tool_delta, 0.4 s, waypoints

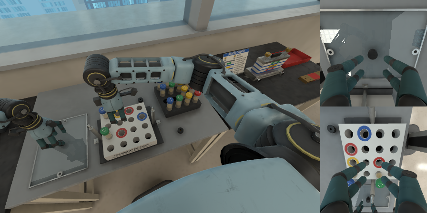R -166 440 279, -1 100 1, 34 1 -94, 33, tips 18 -24 131, 19 25 131, -19 25 131, -19 -25 131. L -452 542 223, 0 100 0, -32 0 95, 43, tips 19 29 131, 19 -30 131, -19 -30 131, -19 30 131. Base. Camera 609, 0 81 59, 100 0 0

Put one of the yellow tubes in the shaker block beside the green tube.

R618469493499501500499t500500500i500500500m500500500r500500500 L500500500500500500501t500500500i500500500m500500500r500500500 B500500500
